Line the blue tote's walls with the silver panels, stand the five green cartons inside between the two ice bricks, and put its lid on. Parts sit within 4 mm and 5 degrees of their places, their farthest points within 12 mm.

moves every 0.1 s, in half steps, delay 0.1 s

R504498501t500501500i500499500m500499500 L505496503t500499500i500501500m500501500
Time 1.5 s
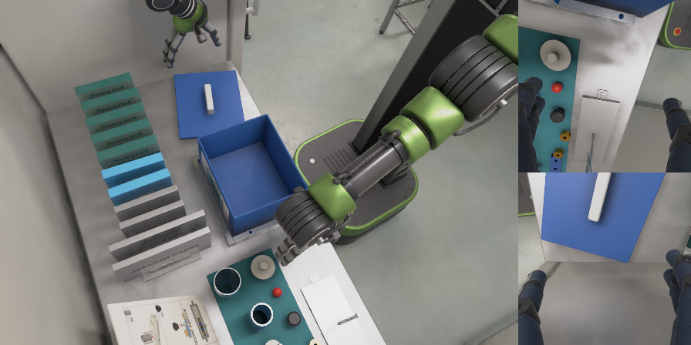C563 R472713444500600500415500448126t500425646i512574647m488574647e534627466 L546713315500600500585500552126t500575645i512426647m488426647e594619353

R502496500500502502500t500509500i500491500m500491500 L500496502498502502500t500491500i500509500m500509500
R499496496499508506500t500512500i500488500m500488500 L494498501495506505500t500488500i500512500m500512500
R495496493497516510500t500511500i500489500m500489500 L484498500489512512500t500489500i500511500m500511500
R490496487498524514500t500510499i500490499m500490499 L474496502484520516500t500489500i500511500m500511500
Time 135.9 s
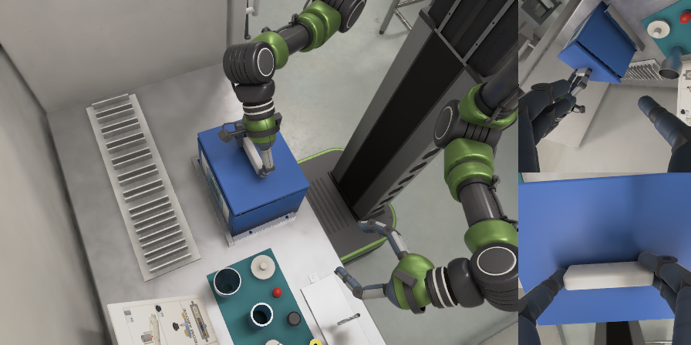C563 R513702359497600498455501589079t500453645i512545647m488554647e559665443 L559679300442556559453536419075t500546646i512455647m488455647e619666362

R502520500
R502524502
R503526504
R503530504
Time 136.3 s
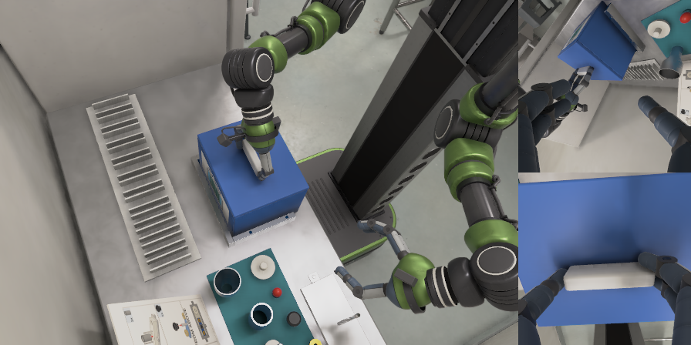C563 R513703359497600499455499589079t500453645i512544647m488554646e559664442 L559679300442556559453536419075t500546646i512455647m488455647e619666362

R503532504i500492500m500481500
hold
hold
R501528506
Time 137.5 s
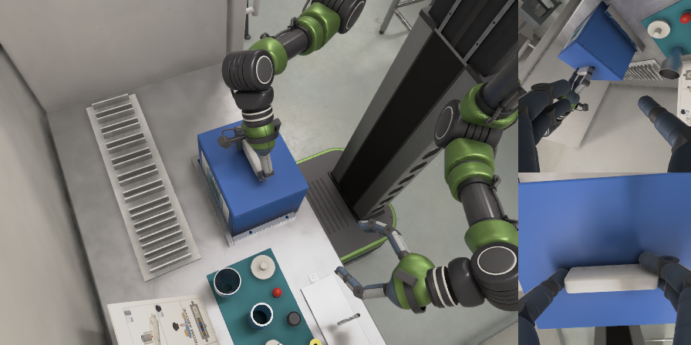C563 R513704358497600499455499589081t500453644i512545646m488558645e558664442 L559679300442556559453536419075t500546646i512455647m488455647e619666362

R501492508t500483501i500516501m500509501
R502480512t500482500i500519500m500510500
R502456512t500491500i500515499m500502500
R501432510500500500500t500499500i500504500m500497500
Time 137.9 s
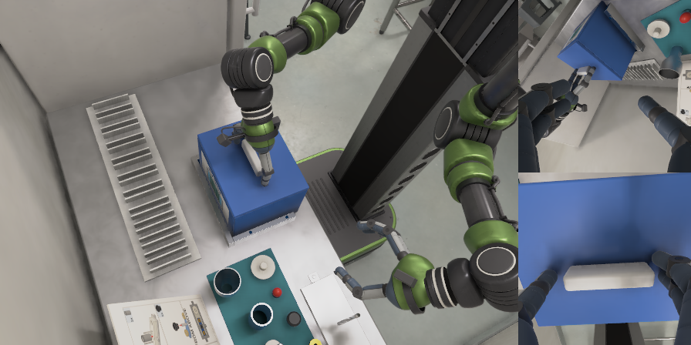C563 R513703359498600499455500589112t500436645i512561646m488568646e559665442 L559679300442556559453536419075t500546646i512455647m488455647e619666362

R501412506i500498500m500493500
R501402504t500503501
R500412502t500502500m500497500
R500432502t500501500
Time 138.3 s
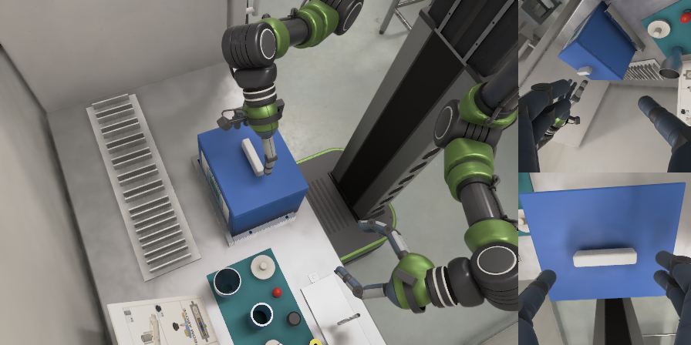C563 R513688360498600499455500589108t500437645i512562646m488562646e557664440 L559679300442556559453536419075t500546646i512455647m488455647e619666362

R502462502
hold
hold
hold
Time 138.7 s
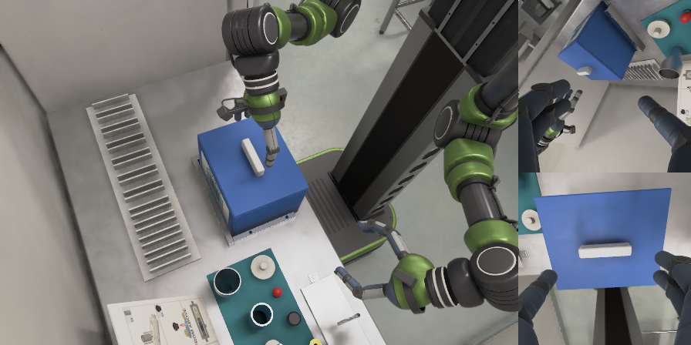C563 R513682360498600499455499589107t500438645i512561646m488562646e555663437 L559679300442556559453536419075t500546646i512455647m488455647e619666362

hold
hold
R501500504
hold
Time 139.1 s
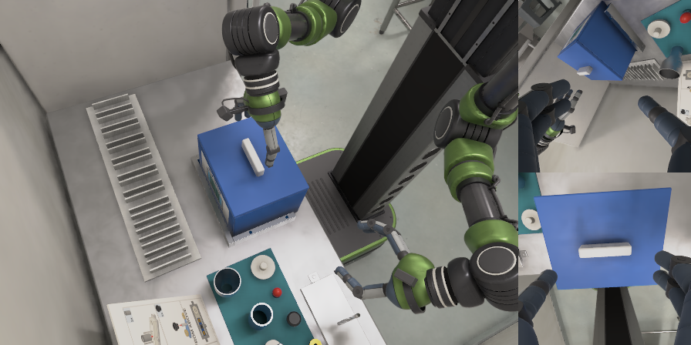C563 R513682360498600499455499589107t500438645i512561646m488562646e555663437 L559679300442556559453536419075t500546646i512455647m488455647e619666362

hold
hold
hold
hold
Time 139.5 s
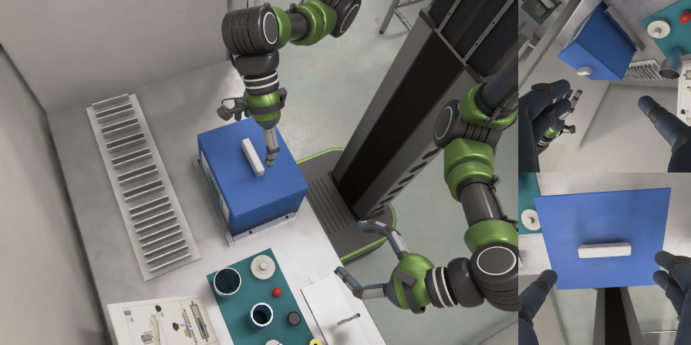C563 R513682360498600499455499589107t500438645i512561646m488562646e555663437 L559679300442556559453536419075t500546646i512455647m488455647e619666362

hold
hold
hold
hold
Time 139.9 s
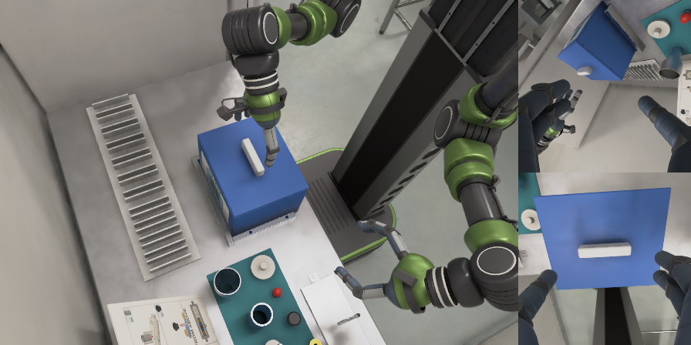C563 R513682360498600499455499589107t500438645i512561646m488562646e555663437 L559679300442556559453536419075t500546646i512455647m488455647e619666362

hold
hold
hold
hold
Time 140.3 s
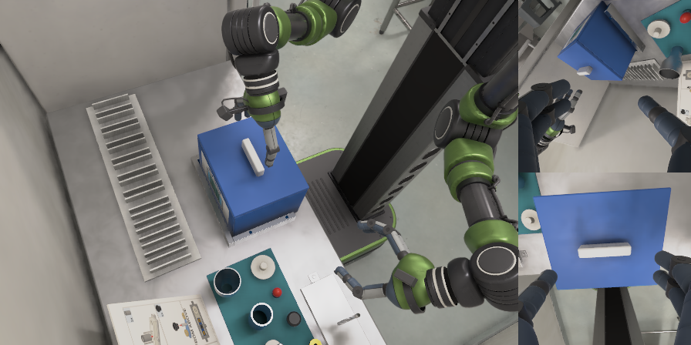C563 R513682360498600499455499589107t500438645i512561646m488562646e555663437 L559679300442556559453536419075t500546646i512455647m488455647e619666362

hold
hold
hold
hold
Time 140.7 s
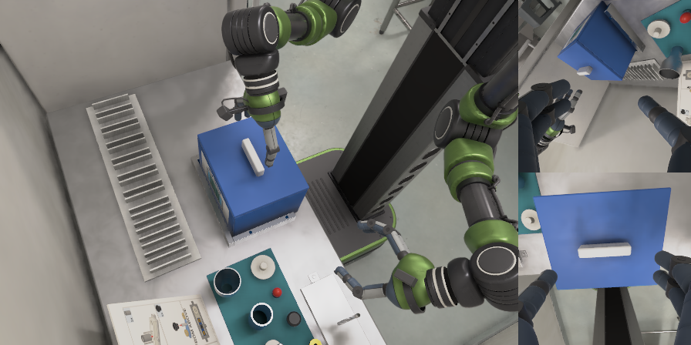C563 R513682360498600499455499589107t500438645i512561646m488562646e555663437 L559679300442556559453536419075t500546646i512455647m488455647e619666362

done
